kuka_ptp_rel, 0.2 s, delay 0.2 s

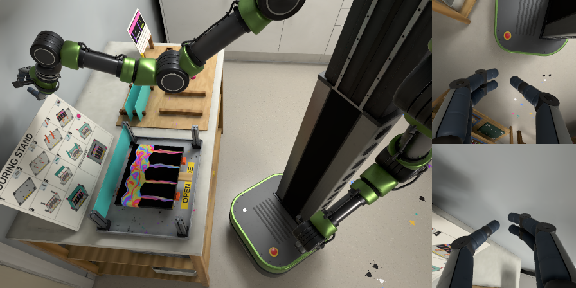R joints 26 45 70 3 -86 42, 761 -614 1141, 54 -71 -46, -6 -58 81, 14, tips 0 -16 145, 12 15 147, -12 15 146. L joints 1 -31 94 -1 -100 -1, 147 223 673, 5 0 -100, -100 0 -5, 20, tips 0 19 145, 12 -18 146, -12 -18 146. Torso joints 687. Base. Camera 564 298 1748, -28 -50 -82, -86 52 -2

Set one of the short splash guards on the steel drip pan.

R: PTP_REL {A1 2.69, A2 -0.60, A3 0.76, A4 1.17, A5 -0.26, A6 11.71}
R: GRIP(13.6)
L: GRIP(19.9)
